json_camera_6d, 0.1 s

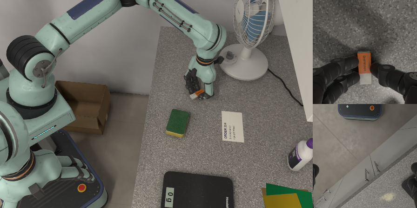R -235 205 614, 0 57 82, 78 -51 36, 152, tips 0 -92 177, 15 90 178, -15 90 178. L 163 -47 1080, -1 58 82, 54 69 -48, 17, tips 0 20 176, 15 -19 177, -15 -20 177. Camera 1787, 0 -58 -82
{"right": {"position": [-0.235, 0.205, 0.614], "rotation": [-0.620, -0.644, 0.449, 0.785, -0.506, 0.358], "gripper": 0.152, "thumb": [0.000, -0.092, 0.177], "index": [0.015, 0.090, 0.178], "middle": [-0.015, 0.090, 0.178]}, "left": {"position": [0.163, -0.047, 1.080], "rotation": [0.839, -0.442, 0.318, 0.544, 0.686, -0.483], "gripper": 0.017, "thumb": [0.000, 0.020, 0.176], "index": [0.015, -0.019, 0.177], "middle": [-0.015, -0.020, 0.177]}}

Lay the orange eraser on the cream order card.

{"right": {"position": [-0.234, 0.205, 0.614], "rotation": [-0.620, -0.644, 0.449, 0.785, -0.506, 0.358], "gripper": 0.152, "thumb": [0.000, -0.092, 0.177], "index": [0.015, 0.090, 0.178], "middle": [-0.015, 0.090, 0.178]}, "left": {"position": [0.164, -0.060, 1.058], "rotation": [0.840, -0.441, 0.316, 0.543, 0.687, -0.483], "gripper": 0.003, "thumb": [0.000, 0.011, 0.173], "index": [0.015, -0.014, 0.176], "middle": [-0.015, -0.014, 0.176]}}
